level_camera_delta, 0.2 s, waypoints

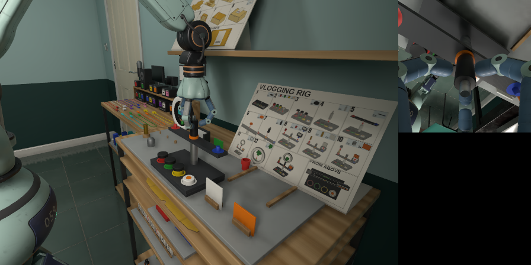R -15 213 618, 0 100 1, 64 1 -77, 30, tips 0 -24 132, 20 11 133, -19 12 132. Base. Camera 1195, 0 35 94, 100 -1 0

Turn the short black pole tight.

R500500500500500500509t500497500i504503500m495502500 B500500500
